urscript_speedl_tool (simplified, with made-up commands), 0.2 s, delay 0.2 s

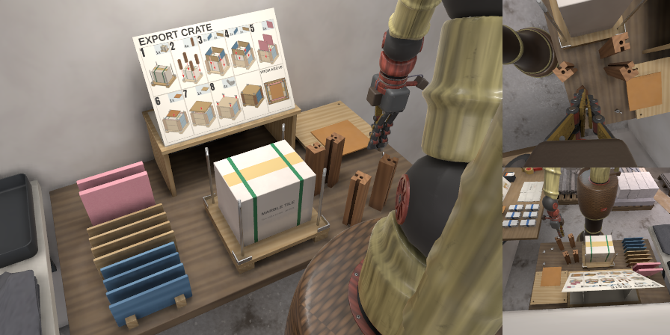R 309 670 841, -2 100 3, -27 -4 96, 3. Base. Camera 917, -2 67 74, 100 3 0

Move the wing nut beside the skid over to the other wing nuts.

speedl(in_tool([-0.259, -0.041, 0.066, 0.06, -0.03, -0.02]), a=5)
rq_move(255)
set_base([0.000, 0.000, 0.00])
